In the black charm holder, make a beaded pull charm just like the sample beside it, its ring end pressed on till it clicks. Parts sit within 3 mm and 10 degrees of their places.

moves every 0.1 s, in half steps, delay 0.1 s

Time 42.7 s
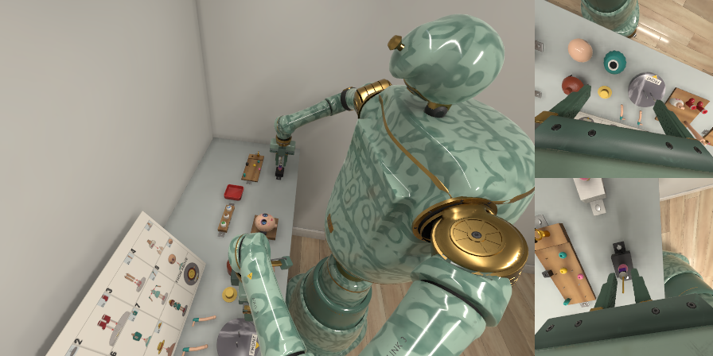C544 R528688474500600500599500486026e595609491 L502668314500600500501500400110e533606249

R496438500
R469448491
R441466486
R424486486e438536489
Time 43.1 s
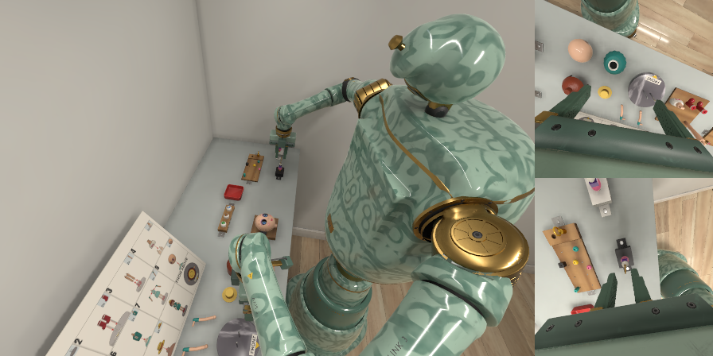C544 R526677473500600500599500486026e592601494 L502668314500600500501500400110e533606249

R416500483e442576471
R414512477e433582459
R412518478e428572453
R412526478501500502500e426564447
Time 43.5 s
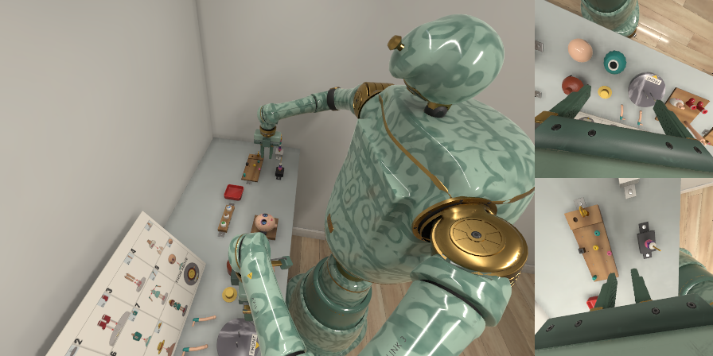C544 R509676469501600500599499485026e577613489 L502668314500600500500500400110e533606249

R415536479e429556444
R429546482
R443554485
R465550492
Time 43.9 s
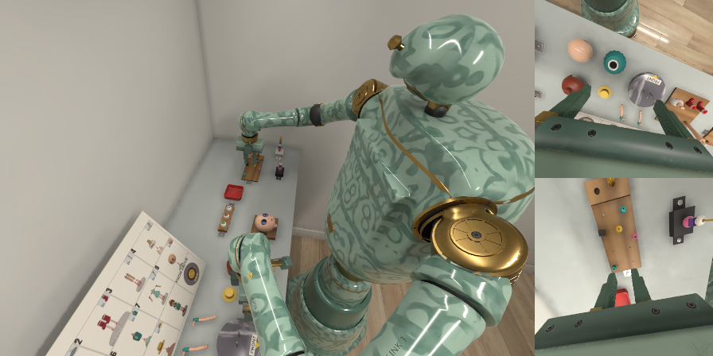C544 R491684465501600500599499485026e562625477 L502668314500600500501500400110e533606249

R485540495
R497526499
R501514502501500502500
hold
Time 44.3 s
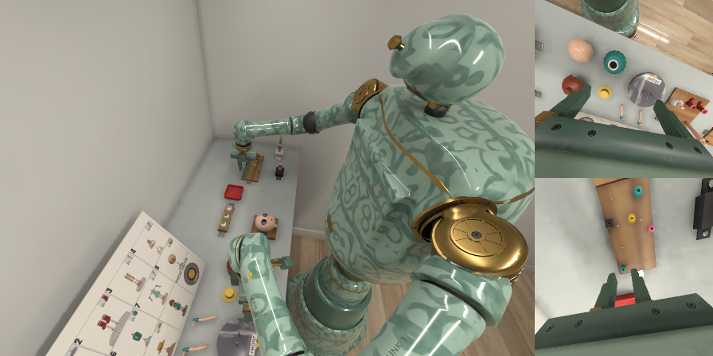C544 R486693464501600500599499485026e557629471 L502668314500600500501500400110e533606249

R502502499
hold
hold
R500514500
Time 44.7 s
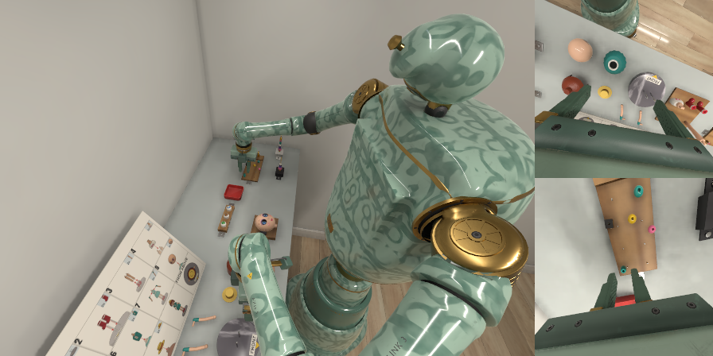C544 R486693464500600500599500485026e558629471 L502668314500600500501500400110e533606249

R500528500
R499530498
R500524500
R500514500
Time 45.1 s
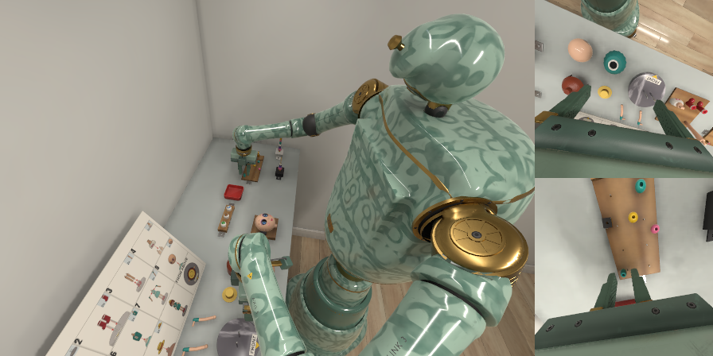C544 R486698464500600500599500485026e557631469 L502668314500600500501500400110e533606249

R502506499
hold
R500500500
R500500500500500500474
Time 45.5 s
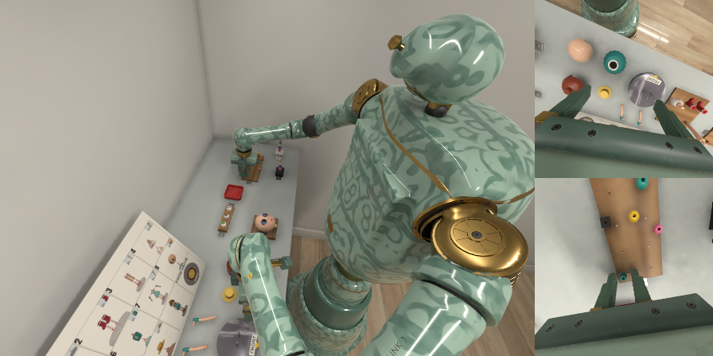C544 R486700464500600500599500485026e557632468 L502668314500600500501500400110e533606249

hold
hold
hold
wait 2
R500486500
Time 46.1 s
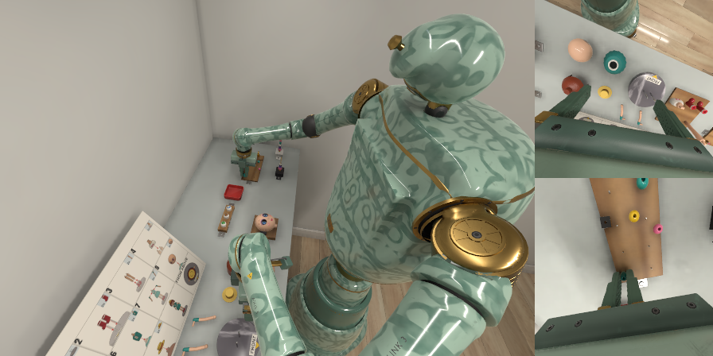C544 R486700464500600500599500485011e557632468 L502668314500600500501500400110e533606249

R503468501
R512444504
R526424507
R545420511
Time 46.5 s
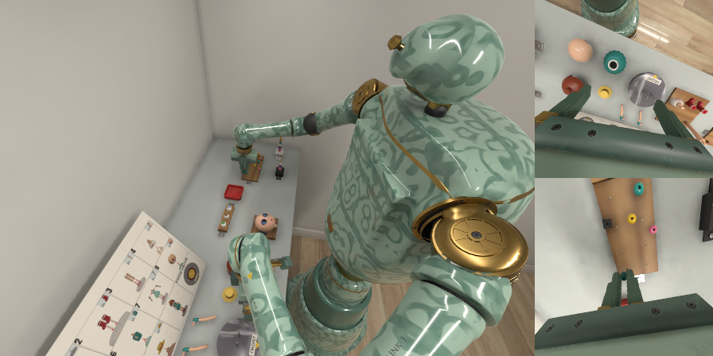C544 R487694464500600500599500485011e559629471 L502668314500600500501500400110e533606249

R563428514
R577440516e565450557
R584450519e572442554
R590460521
